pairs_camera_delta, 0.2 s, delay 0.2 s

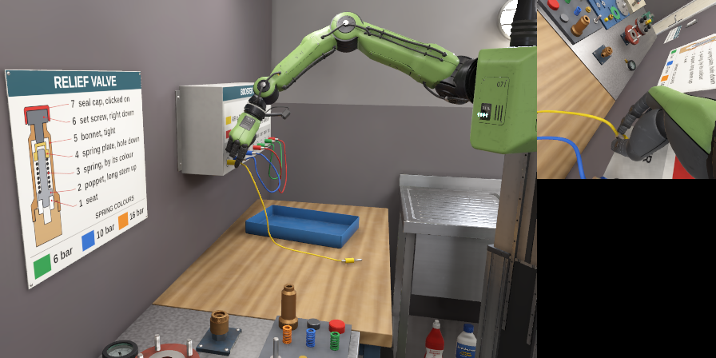R -95 -53 1383, -35 77 53, -31 44 -85, 4, tips 22 32 125, 23 56 126, 6 45 63, -10 43 56. Base. Camera 599, 1 -98 -22

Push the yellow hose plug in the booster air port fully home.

position x=-9 y=-13 z=-5 rotation rx=+0.0 ry=+0.0 rz=+0.2 grip=+13 thumb thumb_x=-7 thumb_y=-7 thumb_z=+0 index index_x=-5 index_y=+11 index_z=+0 middle middle_x=+0 middle_y=+0 middle_z=+7 ring ring_x=+0 ring_y=-4 ring_z=+8
